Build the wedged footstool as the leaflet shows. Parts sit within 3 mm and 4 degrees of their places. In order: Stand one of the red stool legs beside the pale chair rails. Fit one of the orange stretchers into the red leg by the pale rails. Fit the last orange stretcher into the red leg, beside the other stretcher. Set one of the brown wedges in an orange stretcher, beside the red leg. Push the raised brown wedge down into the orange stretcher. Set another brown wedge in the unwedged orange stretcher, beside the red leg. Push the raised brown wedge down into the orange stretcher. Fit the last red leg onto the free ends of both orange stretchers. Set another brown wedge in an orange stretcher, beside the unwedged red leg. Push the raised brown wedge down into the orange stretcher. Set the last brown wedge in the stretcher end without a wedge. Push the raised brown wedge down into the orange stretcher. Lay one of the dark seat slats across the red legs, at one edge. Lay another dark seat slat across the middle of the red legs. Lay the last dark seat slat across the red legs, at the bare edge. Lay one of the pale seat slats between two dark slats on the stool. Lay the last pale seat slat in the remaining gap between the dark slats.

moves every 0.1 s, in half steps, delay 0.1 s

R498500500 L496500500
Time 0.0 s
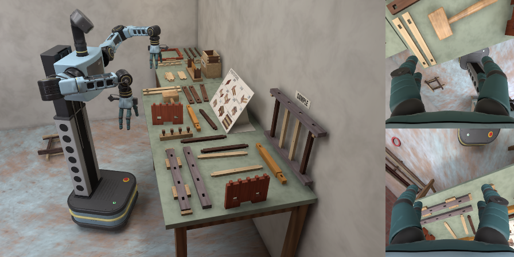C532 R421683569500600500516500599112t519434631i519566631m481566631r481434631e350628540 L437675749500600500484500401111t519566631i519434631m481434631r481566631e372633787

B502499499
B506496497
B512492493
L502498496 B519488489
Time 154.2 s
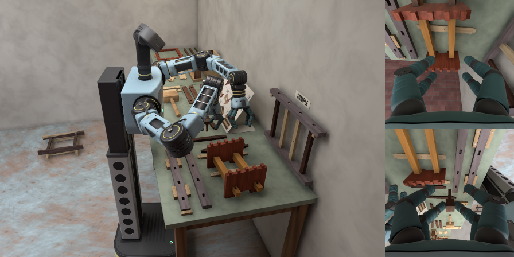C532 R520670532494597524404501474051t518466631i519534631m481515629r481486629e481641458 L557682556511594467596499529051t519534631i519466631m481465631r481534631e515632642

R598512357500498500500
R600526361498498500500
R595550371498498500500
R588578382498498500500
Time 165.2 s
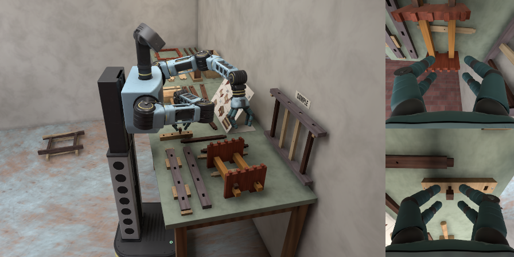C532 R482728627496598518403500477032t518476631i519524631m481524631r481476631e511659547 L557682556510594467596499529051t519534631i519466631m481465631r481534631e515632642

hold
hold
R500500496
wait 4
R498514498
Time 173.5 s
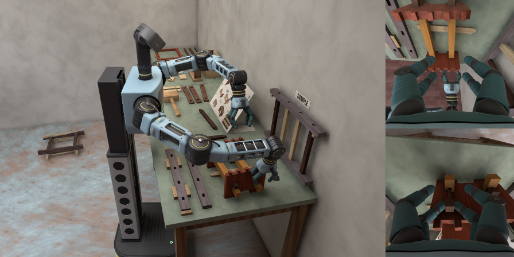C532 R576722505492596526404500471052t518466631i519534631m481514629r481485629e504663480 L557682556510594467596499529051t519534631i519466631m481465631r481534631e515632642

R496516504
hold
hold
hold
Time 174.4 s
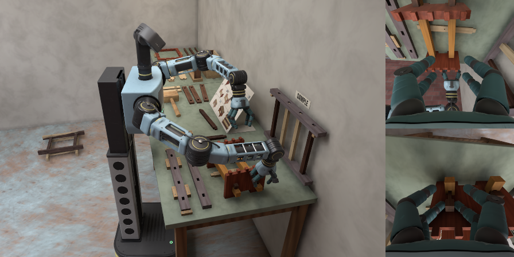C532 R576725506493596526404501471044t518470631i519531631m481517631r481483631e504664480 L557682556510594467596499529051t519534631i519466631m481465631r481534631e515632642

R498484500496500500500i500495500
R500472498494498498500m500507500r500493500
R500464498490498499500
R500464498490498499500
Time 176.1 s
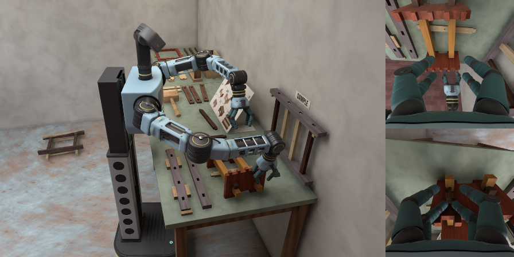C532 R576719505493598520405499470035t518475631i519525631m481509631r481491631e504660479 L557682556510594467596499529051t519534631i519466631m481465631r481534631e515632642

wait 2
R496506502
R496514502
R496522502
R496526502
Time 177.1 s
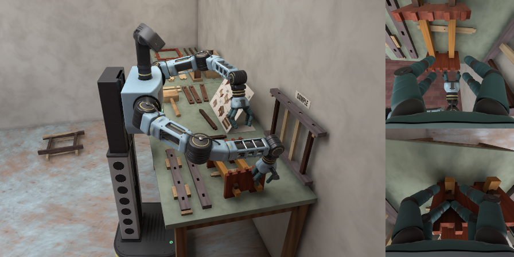C532 R576724505493597521405500470035t518475631i519525631m481509631r481492631e504662480 L557682556510594467596499529051t519534631i519466631m481465631r481534631e515632642

Rm500496498r500496502
Rr500496503
Rm500496498
Rm500496499
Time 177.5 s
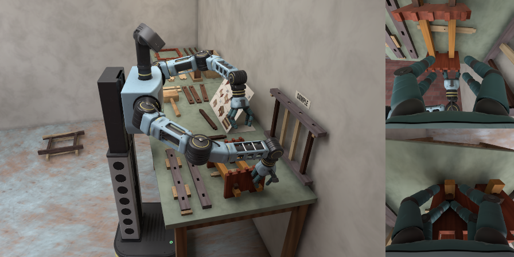C532 R576726505494597522405500470035t518475631i519525631m481508631r481492631e504663480 L557682556511594467596499529051t519534631i519466631m481465631r481534631e515632642

hold
Rm500502501r500500499
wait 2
R498490500m500504502r500501500
R500468494m500506502
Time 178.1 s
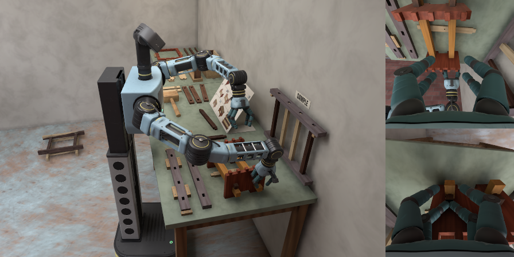C532 R576726505493597521405500470035t518475631i519525631m481506630r481491631e504663480 L557682556510594467596499529051t519534631i519466631m481465631r481534631e515632642

R503434486m500507503r500502501
R505406480m500502501r500501501
R504390476m500498499r500500501
R504390474r500499500
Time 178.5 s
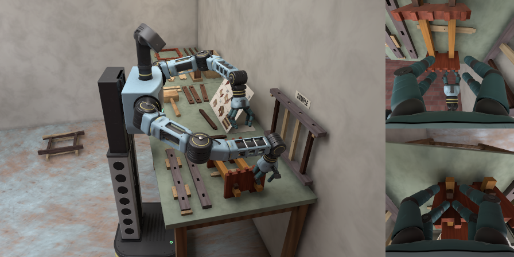C532 R577715502493598521405500470035t518475631i519525631m481511632r481493632e504659479 L557682556510594467596499529051t519534631i519466631m481465631r481534631e514632642

R502404478m500497499
R503426482500500500500
R499454490
hold
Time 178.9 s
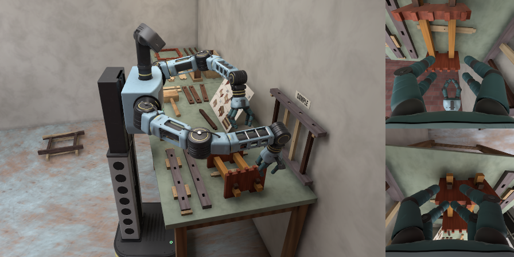C532 R578702499493598521405500470035t518475631i519525631m481508631r481492631e505654478 L557682556510594467596499529051t519534631i519466631m481465631r481534631e515632642

R498490500
hold
hold
hold
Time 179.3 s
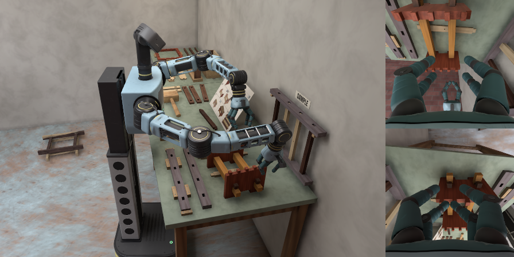C532 R578701498493598521405500470035t518475631i519525631m481508631r481492631e505653479 L557682556510594467596499529051t519534631i519466631m481465631r481534631e515632642

B500500499
R496498502 B500504491
B500511475
B500519457
B500525443
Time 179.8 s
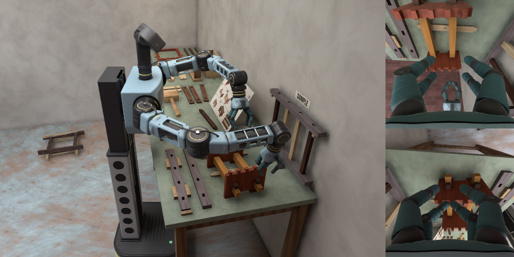C532 R574701494494597521403500475035t518475631i519525631m481508631r481492631e498653478 L556682553509594467597499524051t519534631i519466631m481465631r481534631e518632640

B500529435
B500531431
B501530434
B501526442
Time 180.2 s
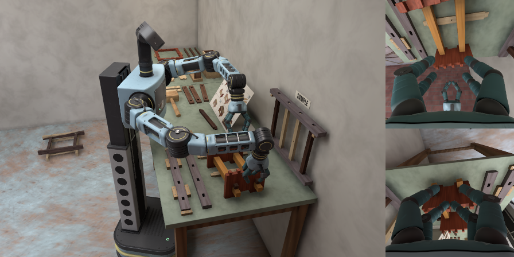C532 R556701481499598522400500493035t518475631i519525631m481508631r481492631e478653479 L550682542502594465600499505051t519534631i519466631m481465631r481534631e529632635

B500519455
B500512472
hold
hold
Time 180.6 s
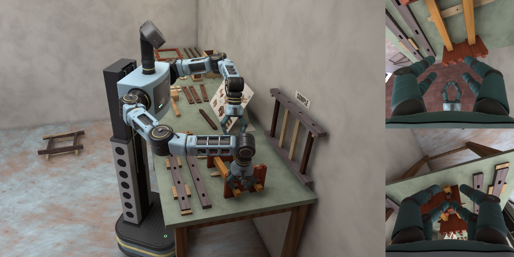C532 R545701475501598522400500505035t518475631i519525631m481508631r481492631e469653481 L545682536498594465600499494051t519534631i519466631m481465631r481534631e534632631

hold
hold
hold
hold
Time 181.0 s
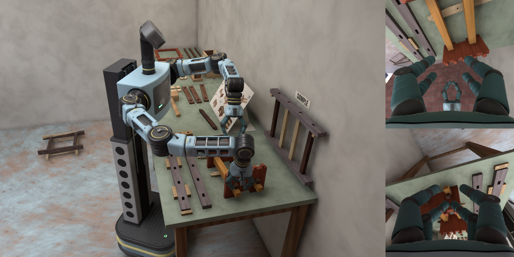C532 R545701475501598522400500504035t518475631i519525631m481508631r481492631e470653481 L545682536499594465600499494051t519534631i519466631m481465631r481534631e534632631

L500502526500492500500m500501500
L502508550502480500500
L506516588504466502500
L506520620504452502500
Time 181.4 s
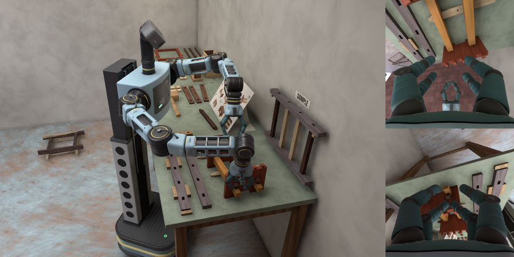C532 R545701475501598522400500504035t518475631i519525631m481508631r481492631e470653481 L545683540501594466600499500051t519534631i519466631m481466631r481534631e535631637

L508524646506442504500
L507528660506436504500
L504530666506434506500
L502532668507432508500
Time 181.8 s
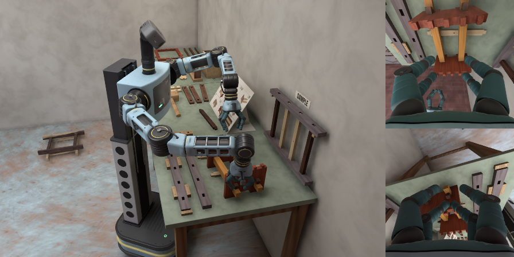C532 R545701475501598522400500504035t518475631i519525631m481508631r481492631e470653481 L547686561509595469596500529051t519534631i519466631m481466631r481534631e535629657

L502530670507432508500
L502532670507430508500e457508631
L502530670507430508500
L500532670507430508500
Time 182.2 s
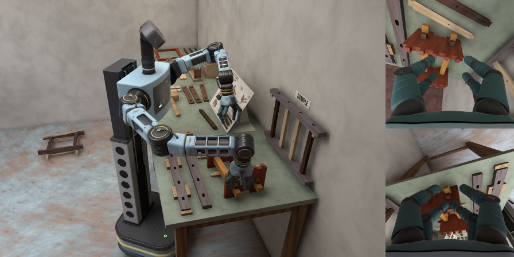C532 R545701475501598522400500504035t518475631i519525631m481508631r481492631e470653481 L548691587516596476579502561051t519534631i519466631m481466631r481534631e529631679

L500530668507432508500
L500530670509432507500
L500530670509430507500
L500530670509430507500
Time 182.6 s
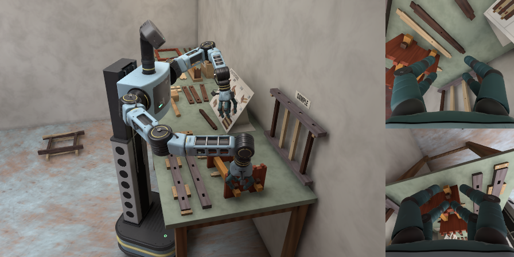C532 R545701475501598522400500504035t518475631i519525631m481508631r481492631e470653481 L549696613519597485552503585051t519534631i519466631m481466631r481534631e518638698

L498530671507430508500
L494528671505430508500
L490524671505430508500
L486520671505430508500e373570553
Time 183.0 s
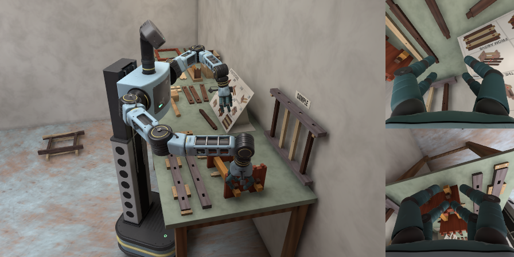C532 R545701475501598522400500504035t518475631i519525631m481508631r481492631e470653481 L549700639519598494518503598051t519534631i519466631m481466631r481534631e500649711

L482518672503430508500e374570537
L478514670501430508500e375568525
L472512670501430508500e381562512
L468508671499430508500e386550504
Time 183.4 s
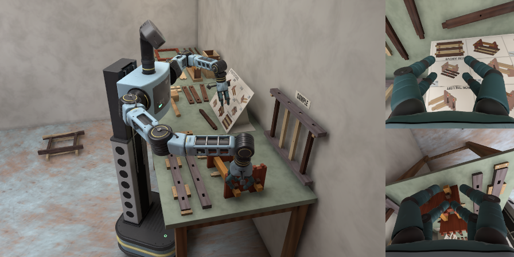C532 R545701475501598522400500504035t518475631i519525631m481508631r481492631e470653481 L547703665517599500481503598051t519534631i519466631m481466631r481534631e479659717

L466506671499430508500e398540497
L464504671499430508500e411534492
L462504671499430508500e427528489
L460504671497430508500
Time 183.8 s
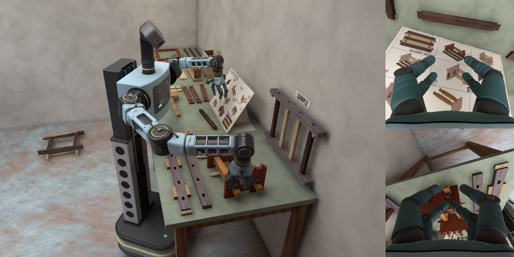C532 R545701475501598522400500504035t518475631i519525631m481508631r481492631e470653481 L541704694511599504443503582051t519534631i519466631m481466631r481534631e464666716

L462504671496432506500e452494495
L460504671496432506500
L462504671498432506500
L462506671498432506500e496488502
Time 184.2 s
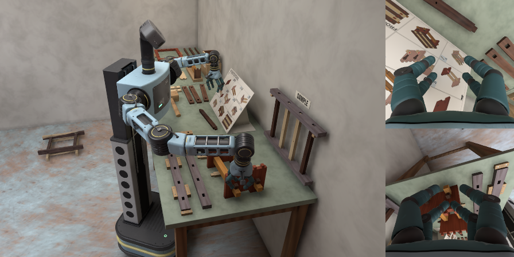C532 R545701475501598522400500504035t518475631i519525631m481508631r481492631e470653481 L537705717507600504420503560051t519534631i519466631m481466631r481534631e457665715

L462516669498432506500e508492503
L462526667496432506500e520494505
L459544661496434504500e528494506
L460562651496438504500e536496505
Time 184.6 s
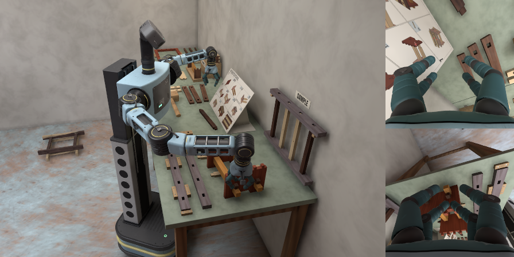C532 R545701475501598522400500504035t518475631i519525631m481508631r481492631e470653481 L531708743502600502404501528051t519534631i519466631m481466631r481534631e460664716

L461584635498446502500e542502505
L464600615500454502500e546508503
L472608586502466502500
L478608560502476500500
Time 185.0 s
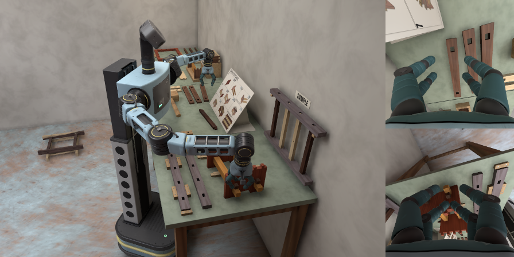C532 R545701476501598522400500504035t518475631i519525631m481508631r481492631e470653481 L526721763500600499400500500051t519534631i519466631m481466631r481534631e466665716

L484596535502486500500
L491576519
L495548508
hold
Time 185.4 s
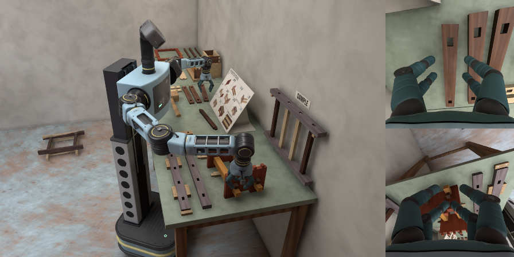C532 R545701476501598522400500504035t518475631i519525631m481508631r481492631e470653481 L524736768499600499400499492051t519534631i519466631m481466631r481534631e471667716

hold
hold
hold
L496516498500498500500
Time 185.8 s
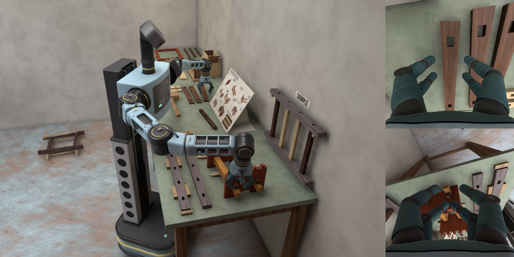C532 R545701475501598522400500504035t518475631i519525631m481508631r481492631e470653481 L524738769500600500400500492051t519534631i519466631m481466631r481534631e471667716

L496534496
L496546494e510522493
L498546494
L498534496
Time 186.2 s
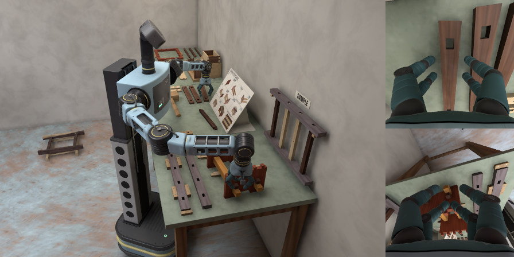C532 R545701476501598522400500504035t518475631i519525631m481508631r481492631e470653481 L524744768499600500400499491051t519534631i519466631m481466631r481534631e473669715

hold
hold
hold
hold
Lt500494500i500506500m500506500r500494500
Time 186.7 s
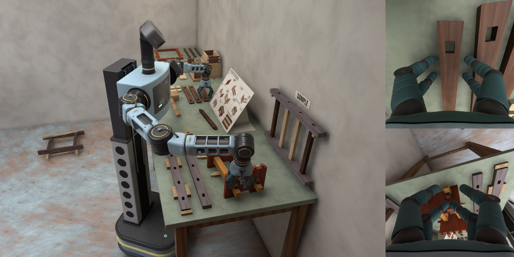C532 R545701475501598522400500504035t518475631i519525631m481508631r481492631e470653481 L524746768500600500400500491051t519534631i519466631m481466631r481534631e473670715

Lt500488500i500512500m500512500r500488500
Lt500488500i500512500m500512500r500488500
Lt500493498i500509498m500510498r500490498
Lt500483493i500526490m500527489r500474489
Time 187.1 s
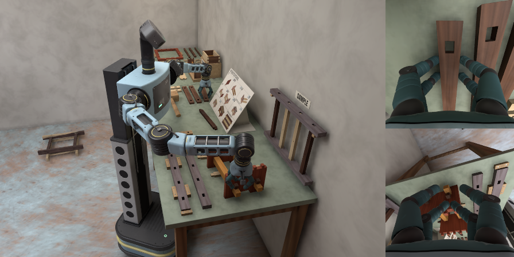C532 R545701475501598522400500504035t518475631i519525631m481508631r481492631e470653481 L524746768500600500400500491032t519524631i519475631m481475632r481524631e473670715

Lt500473487i500540479m500540479r500461479
L498494498t500473487i500541477m500541477r500460477
L498474498t499473487i500543475m500542475r500460476
L498448496
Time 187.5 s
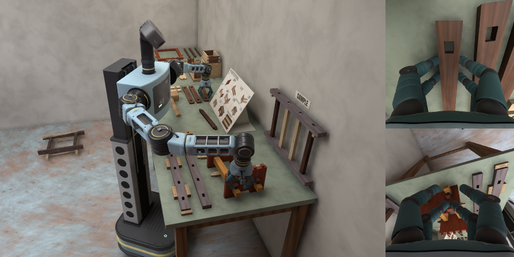C532 R545701476501598522400500504035t518475631i519525631m481508631r481492631e470653481 L524745768500600500400499491029t519521630i519476630m481476631r481522630e473670715

L497410488500504498500
L496378476500508498500t500473487m500543475r500460476e448468508
L497360452502518500500e436470504
L495352430502528500500e432478499
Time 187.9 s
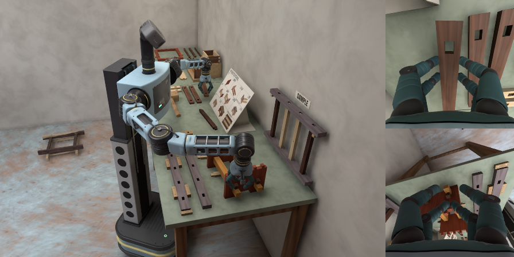C532 R545701476501598522400500504035t518475631i519525631m481508631r481492631e470653481 L524730765500600500400500495029t519521630i519476630m481476631r481521630e466666716

L494354410502536500500e436482496
L491356400500542500500e444480496
L491358394500544502500e452456499
L490360392500544502500e456430501
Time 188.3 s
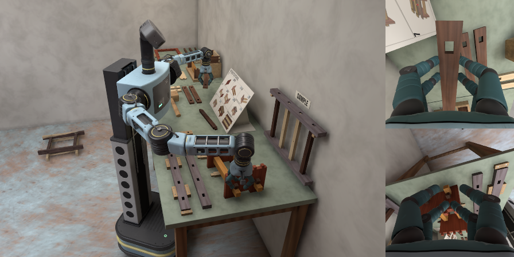C532 R545701476501598522400500504035t518475631i519525631m481508631r481492631e470653482 L523705749501600501402501518029t519521630i519476630m481476631r481521630e456662715

L490362390500544502500e458402501
Re502504502 L492362386498546500500e466388496
L494368380498548500500e473388492
L497372374498552502500e483398489
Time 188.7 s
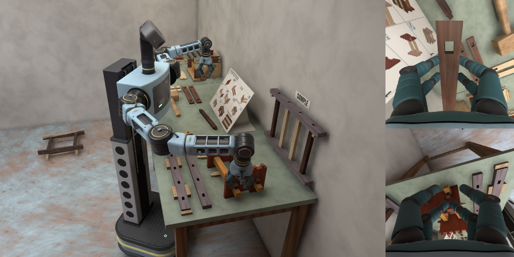C532 R545701476501598522400500504035t518475631i519525631m481508631r481492631e470653482 L522687735501600501407500538029t519521630i519476630m481476631r481521630e449647715

L499386366498554502500e493416488
L500398356498558502500e503430490
L503418345496562500500e520468501
L505434337496566500500e537490509
